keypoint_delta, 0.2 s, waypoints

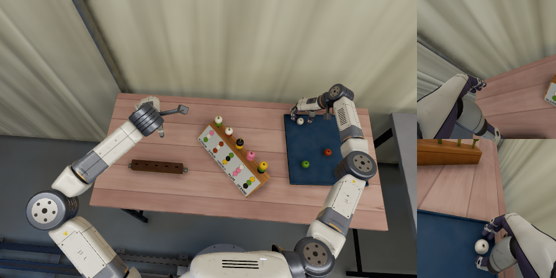R 396 1118 595, 2 99 -15, -90 9 43, 41, tips 15 18 125, 24 75 126, 6 74 125, -10 41 66, -22 39 59. L -188 845 455, 0 100 0, 25 0 -97, 96, tips 15 12 123, 21 -106 124, 4 -106 125, -13 -107 122, -28 -104 102. Base. Camera 1151, -2 91 41, 100 2 0

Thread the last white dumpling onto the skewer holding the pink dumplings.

R500510500487501507514498494t500508500i500490500m500492500r500500499l500500500 L501500500 B500499500
